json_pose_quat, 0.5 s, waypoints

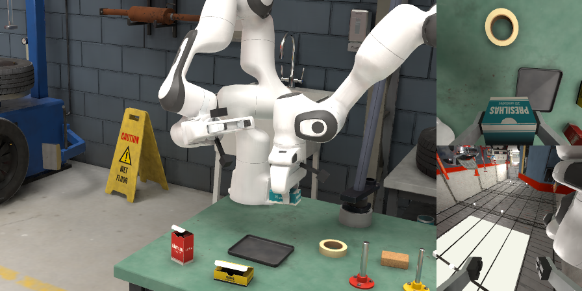R 402 -186 1149, 25 91 32, -97 26 0, 70. L 279 -75 945, 0 9 -100, 97 23 2, 46. Camera 1604 707 1525, -75 -59 -28, -63 78 3
{"right": {"position": [0.402, -0.186, 1.149], "rotation": [0.645, -0.354, 0.463, 0.494], "gripper": 0.070}, "left": {"position": [0.279, -0.075, 0.945], "rotation": [0.028, -0.619, -0.784, -0.037], "gripper": 0.046}}

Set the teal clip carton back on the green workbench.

{"left": {"position": [0.238, -0.087, 0.879], "rotation": [0.006, -0.576, -0.817, -0.011], "gripper": 0.036}}
